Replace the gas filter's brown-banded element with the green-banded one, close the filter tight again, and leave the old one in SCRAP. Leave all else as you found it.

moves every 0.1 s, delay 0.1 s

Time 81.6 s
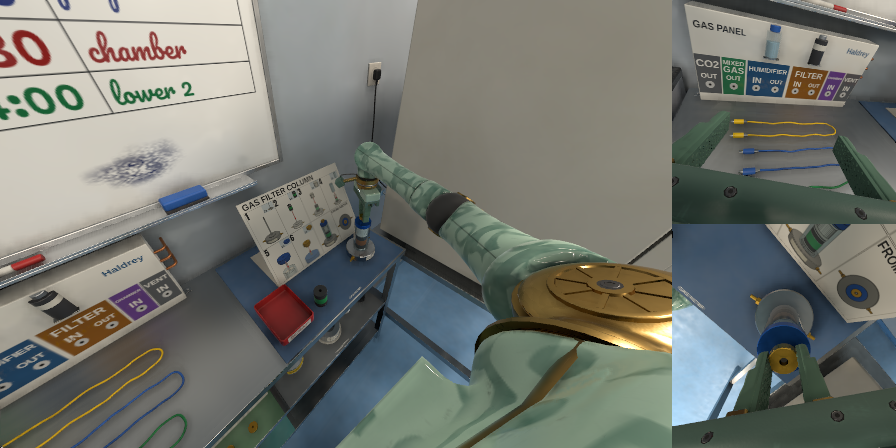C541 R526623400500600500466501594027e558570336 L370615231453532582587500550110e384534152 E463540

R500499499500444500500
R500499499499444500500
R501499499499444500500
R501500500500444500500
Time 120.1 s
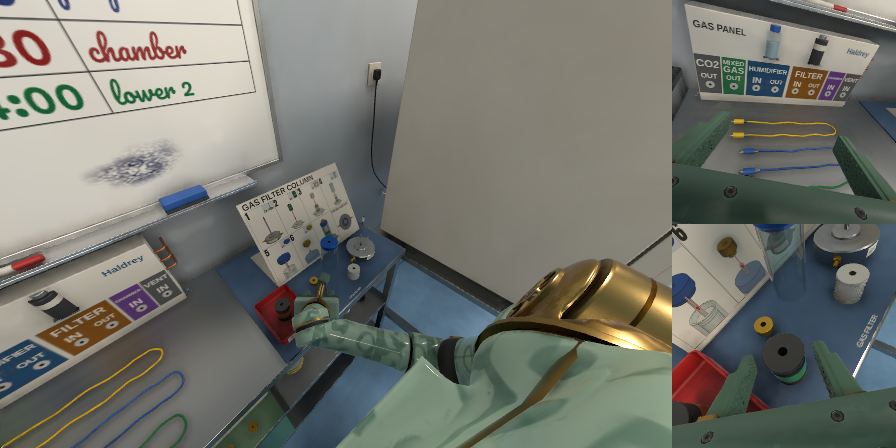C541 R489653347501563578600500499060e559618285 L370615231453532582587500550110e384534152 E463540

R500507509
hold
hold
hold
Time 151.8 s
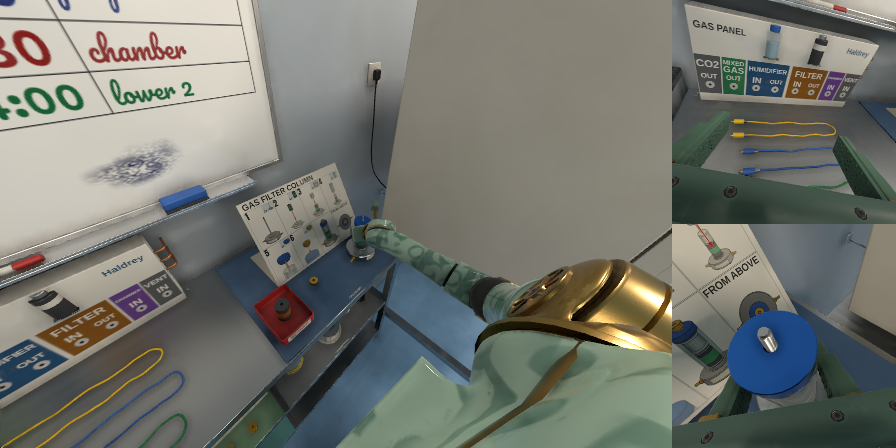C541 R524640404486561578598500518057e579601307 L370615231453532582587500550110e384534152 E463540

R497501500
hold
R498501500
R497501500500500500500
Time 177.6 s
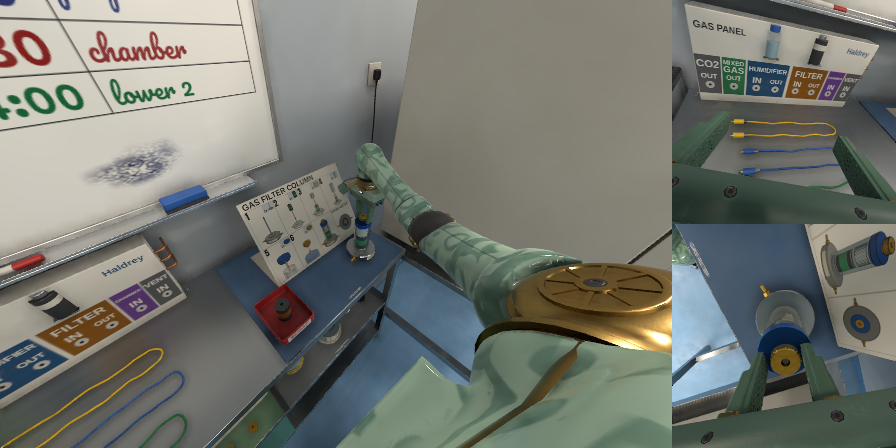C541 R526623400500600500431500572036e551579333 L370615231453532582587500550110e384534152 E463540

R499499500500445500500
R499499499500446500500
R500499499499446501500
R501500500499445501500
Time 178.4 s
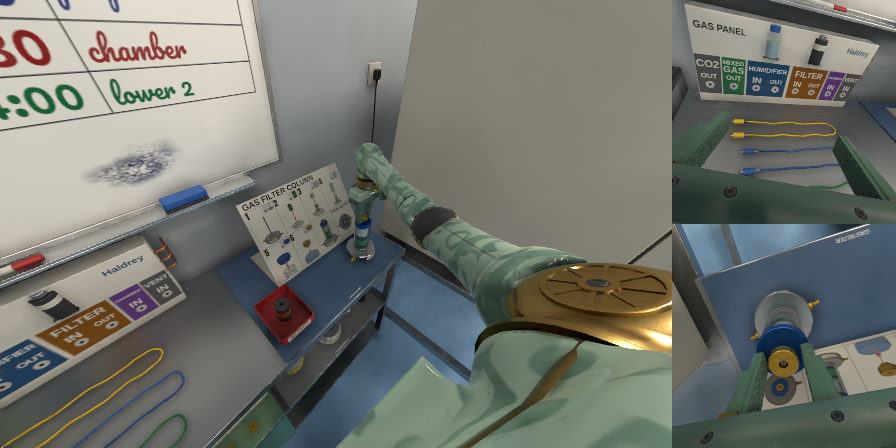C541 R526624400500600499434499425036e552577334 L370615231453532582587500550110e384534152 E463540

R500500500500446500500
R500500500500446500500
R500499500500445501500
R501499500500445501500
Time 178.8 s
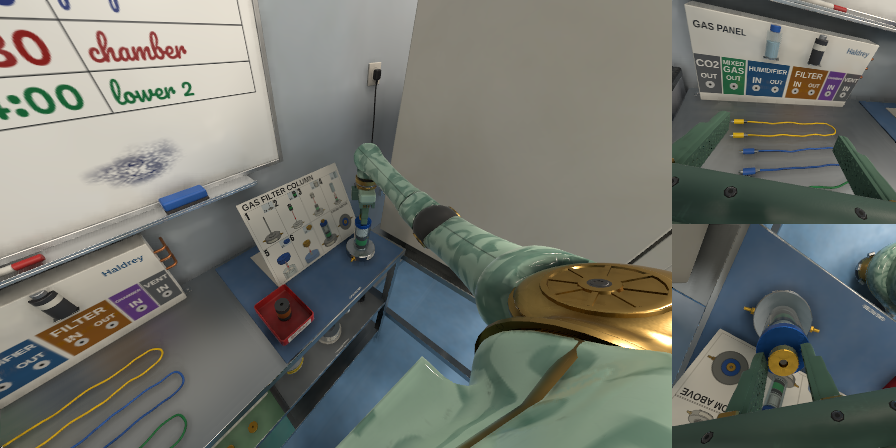C541 R526624400500600499511499401036e553576334 L370615231453532582587500550110e384534152 E463540

R501499500500446501500
R500500499500446501500
R500500499501445501500
R500500500501445500500
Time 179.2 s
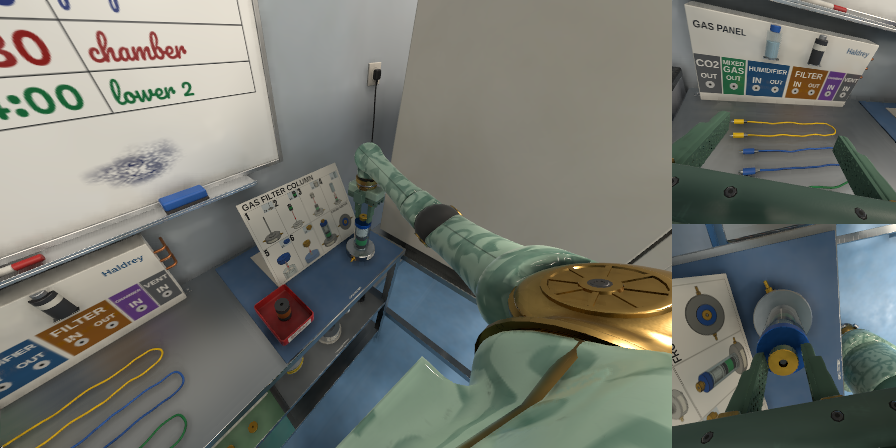C541 R526624400500600499581500441036e553576334 L370615231453532582587500550110e384534152 E463540

R500499500500446500500
R500499500500445501500
R501500500500445501500
R501500500500446500500
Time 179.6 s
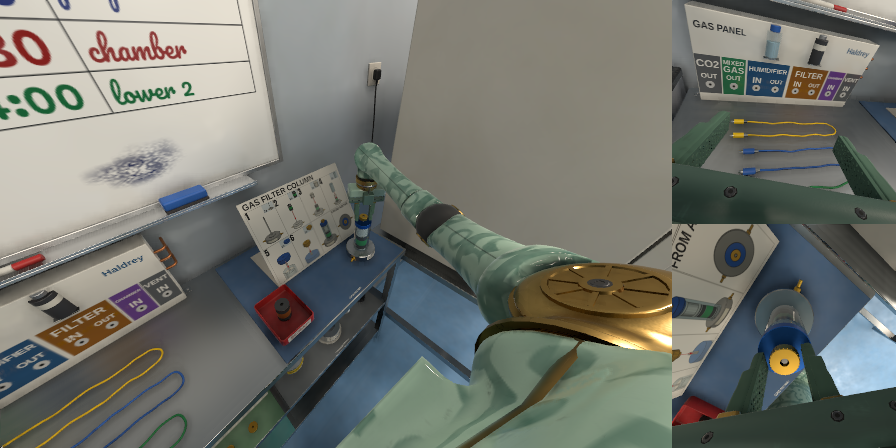C541 R526623400500600499598501520036e554576334 L370615231453532582587500550110e384534152 E463540

R500499500500450500500
R500499500500468500500
R500500500500492500486
R500500499500521500500
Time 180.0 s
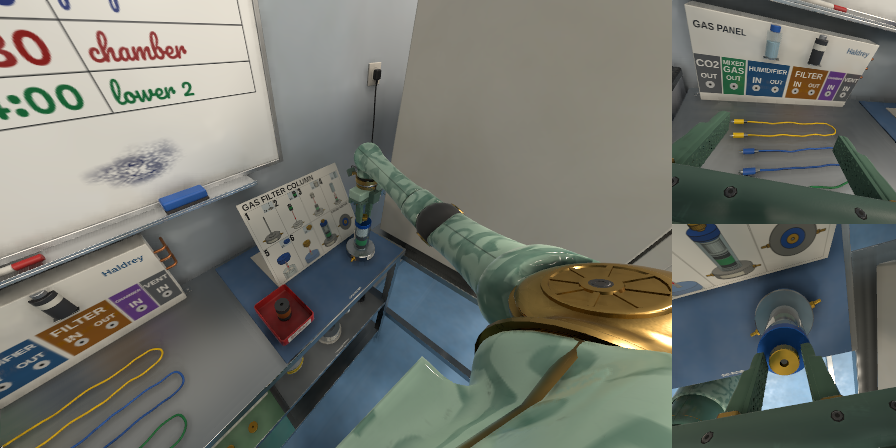C541 R526623400500600499571500571034e554575334 L370615231453532582587500550110e384534152 E463540

R500500499500544500500
R500500499500554500500
R500500499500555500494
R500500499500555500500
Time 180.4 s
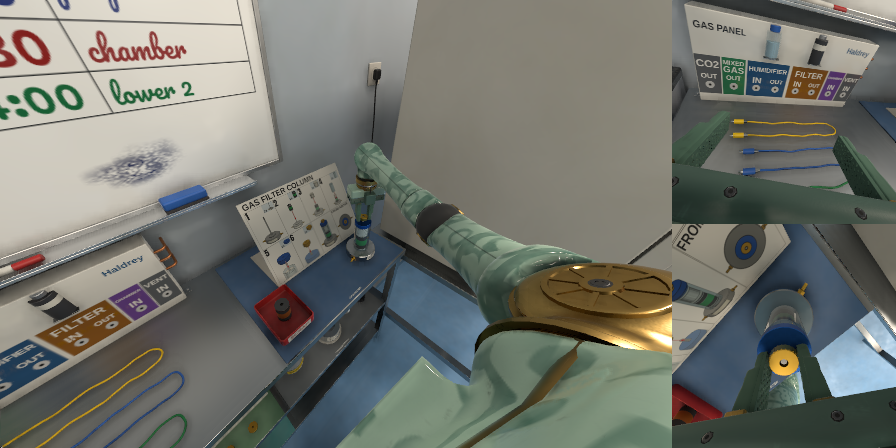C541 R526623400500600499599500514028e554575334 L370615231453532582587500550110e384534152 E463540

R500500499500555499500
R500500499500555499500
R500500499500555499500
R500500499500556499500
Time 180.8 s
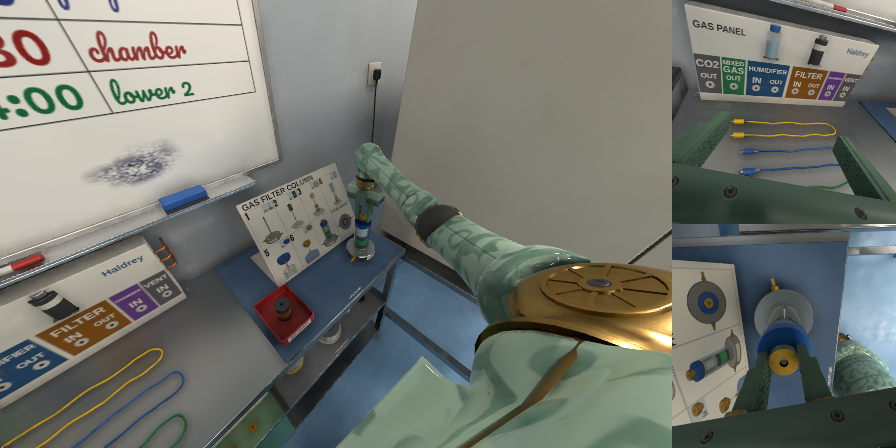C541 R525623400499600500577500436028e554576334 L370615231453532582587500550110e384534152 E463540

R500500499500555499500
R500500499499555500500
R500500499499555500500
R500500499499555499500
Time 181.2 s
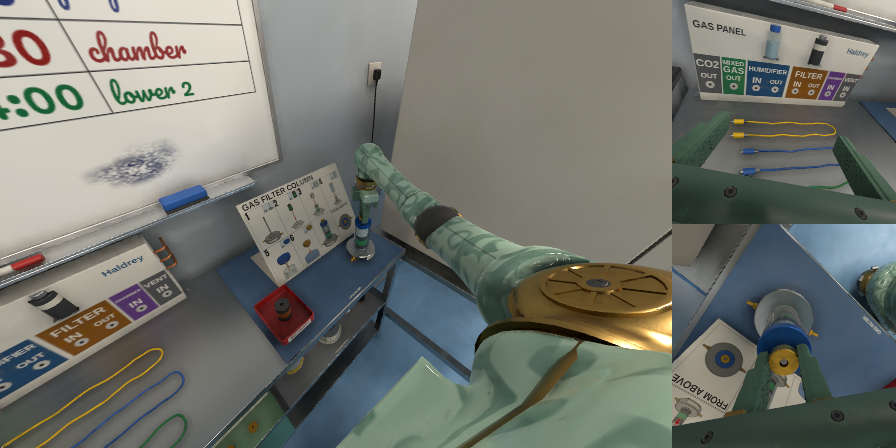C541 R526624400500600500504500400028e553576334 L370615231453532582587500550110e384534152 E463540

R500500499499555499500
R500500499500555500500
R500500499500555500500
R501500499500555500500
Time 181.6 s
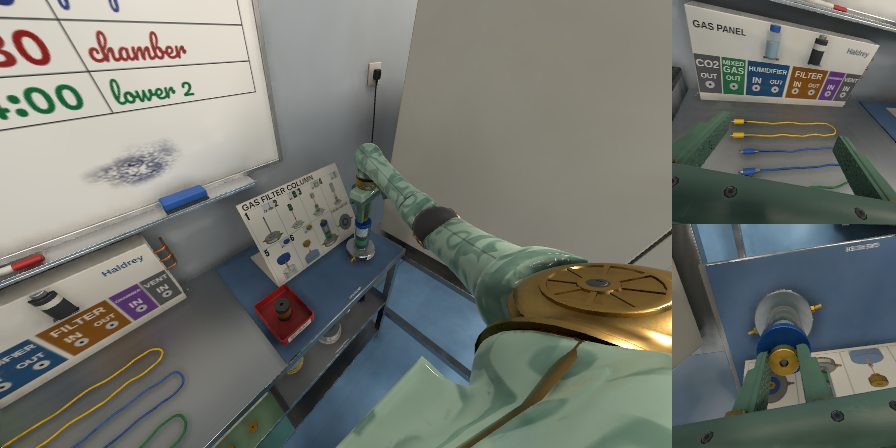C541 R525624400500600500429500430028e553577334 L370615231453532582587500550110e384534152 E463540

R500500499500555500500
R500500499500555499500
R500500499500555499500
R500500499500555500500
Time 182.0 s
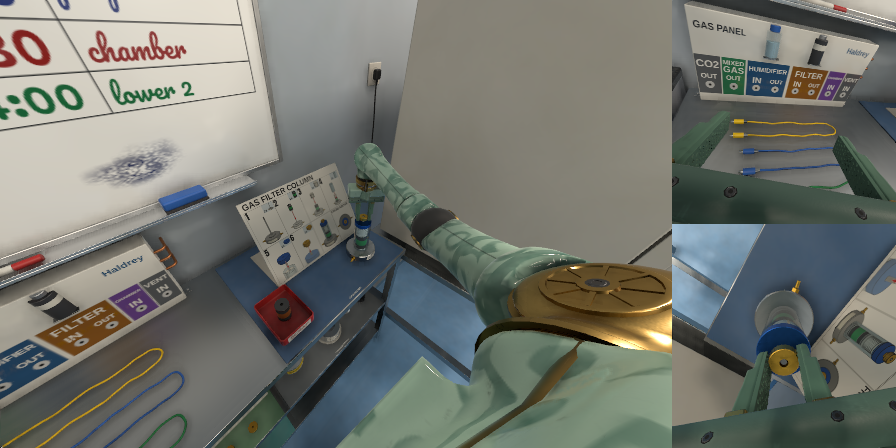C541 R525624400500600500400500505028e552578333 L370615231453532582587500550110e384534152 E463540

R500500499500555500500
R500500499499555500500
R500500499499555499500
R500500499500555499500
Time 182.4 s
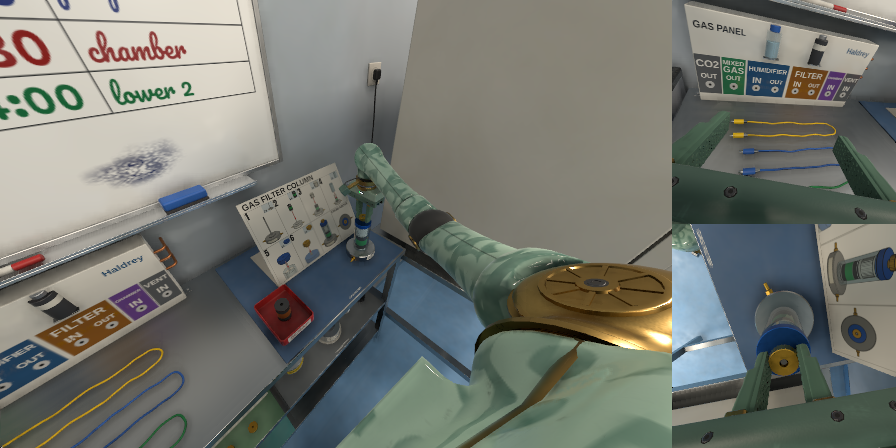C541 R525624400499600499437500578028e550578333 L370615231453532582587500550110e384534152 E463540

R500500499500551499500
R500500499500532500500
R500500499500512500500
hold
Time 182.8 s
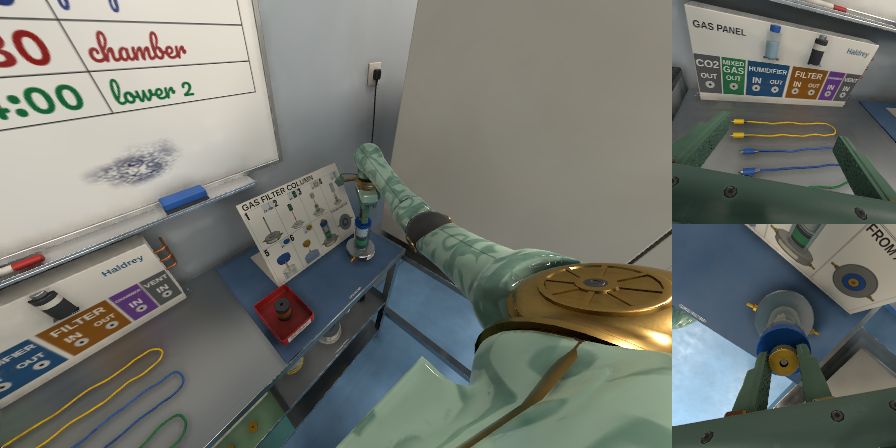C541 R526624400500600500491500600028e549579333 L370615231453532582587500550110e384534152 E463540

hold
R500500499500476500510
R500500499500453500508
R500500499500445500500
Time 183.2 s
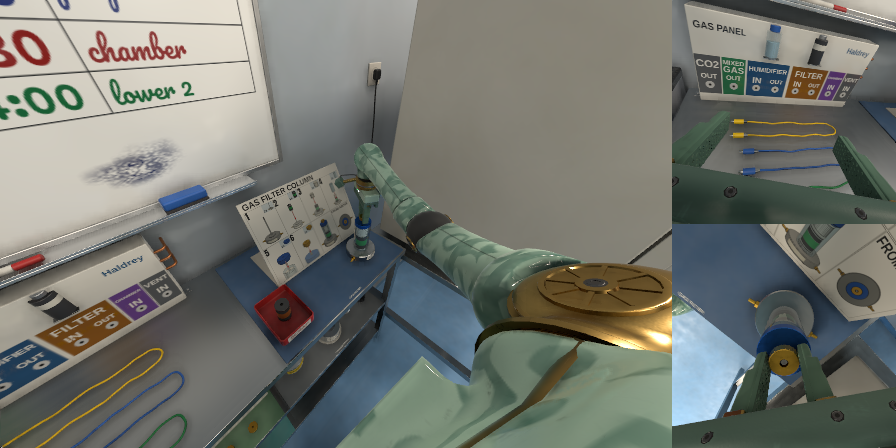C541 R525624400500600500469500595038e549579333 L370615231453532582587500550110e384534152 E463540

R501499500500444501500
R501499500499445501500
R501499500500445500500
R500500500500445500500
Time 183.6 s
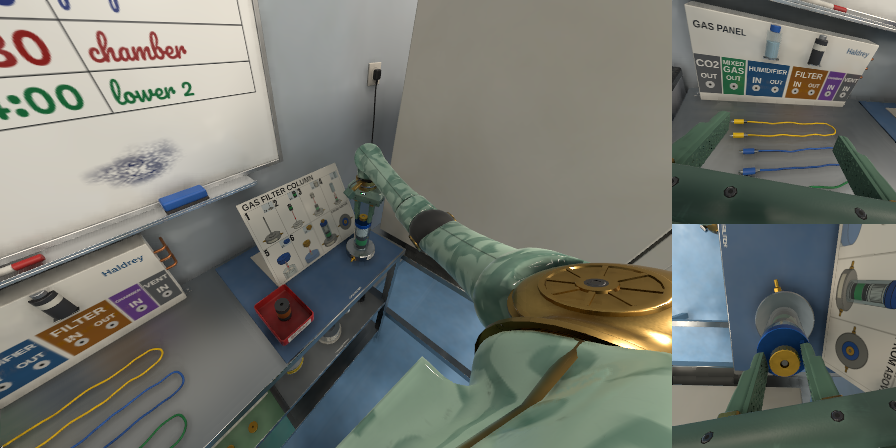C541 R526624400500600499409500541036e551578333 L370615231453532582587500550110e384534152 E463540

R500500500500445500500
R500499500500445501500
R500500499500445501500
R500500500500445500500
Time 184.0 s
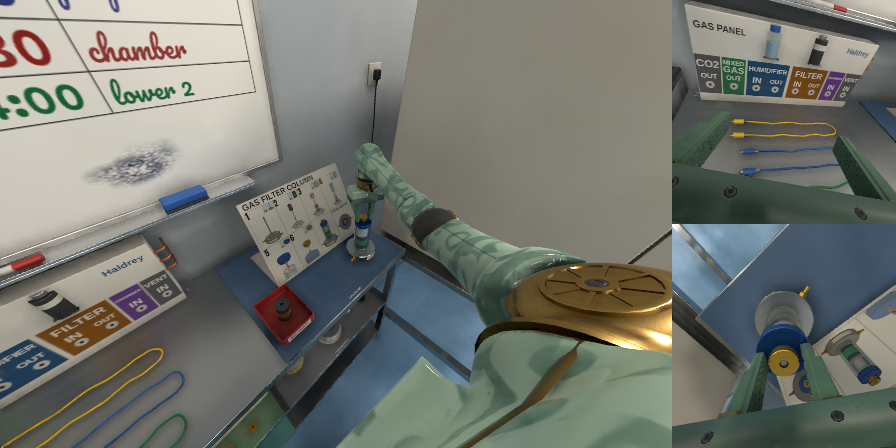C541 R526624400500600499409499460036e552578333 L370615231453532582587500550110e384534152 E463540

R501499500500445500500
R501499500500445500500
R500500500500445500500
R500500500500445501500
